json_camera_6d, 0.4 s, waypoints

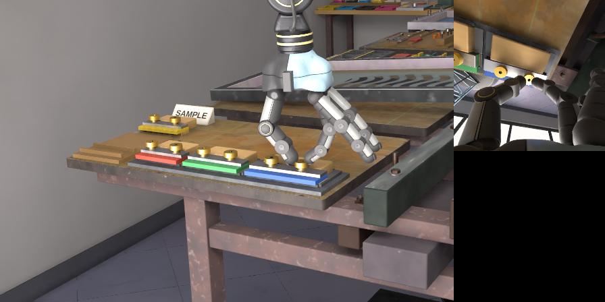R 127 3 1283, 8 96 28, 94 2 -34, 10, tips 0 -19 174, 30 118 162, 0 14 175, -30 118 163. Base. Camera 431, -6 -96 -28
{"arm": {"position": [0.127, 0.003, 1.283], "rotation": [0.328, -0.292, 0.899, 0.941, 0.015, -0.338], "gripper": 0.010, "thumb": [0.000, -0.019, 0.174], "index": [0.030, 0.118, 0.162], "middle": [0.000, 0.014, 0.175], "ring": [-0.030, 0.118, 0.163]}, "base": [0.000, 0.000, 0.000]}

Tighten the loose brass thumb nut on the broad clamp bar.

{"arm": {"position": [0.127, 0.005, 1.284], "rotation": [0.754, -0.228, 0.616, 0.652, 0.149, -0.743], "gripper": 0.000, "thumb": [0.000, -0.003, 0.169], "index": [0.030, 0.105, 0.171], "middle": [0.000, -0.008, 0.165], "ring": [-0.030, 0.105, 0.171]}, "base": [0.000, 0.000, 0.000]}
